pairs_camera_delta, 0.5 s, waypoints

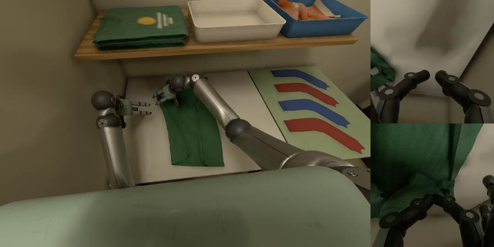R -115 -168 801, -37 8 92, -85 38 -37, 0, tips 0 -6 144, 23 76 146, 0 5 147, -23 78 145. L -293 -66 694, -1 6 100, -99 11 -1, 7, tips 0 13 145, 23 -101 130, 0 -11 146, -23 -99 132. Base. Head -6 59. Camera 1412, 0 -52 -86

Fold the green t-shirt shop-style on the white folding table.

R: position x=+36 y=+1 z=-5 rotation rx=+1.2 ry=-0.7 rz=+0.4 thumb thumb_x=+0 thumb_y=+0 thumb_z=-2 index index_x=+0 index_y=+8 index_z=-4 middle middle_x=+0 middle_y=-3 middle_z=-2 ring ring_x=+0 ring_y=+7 ring_z=-3 | L: position x=+0 y=+0 z=+0 grip=+1 thumb thumb_x=+0 thumb_y=+0 thumb_z=+0 index index_x=+0 index_y=-1 index_z=-1 middle middle_x=+0 middle_y=+0 middle_z=+0 ring ring_x=+0 ring_y=-3 ring_z=-3 | base forward=+0 left=+0 turn_left=+0.0
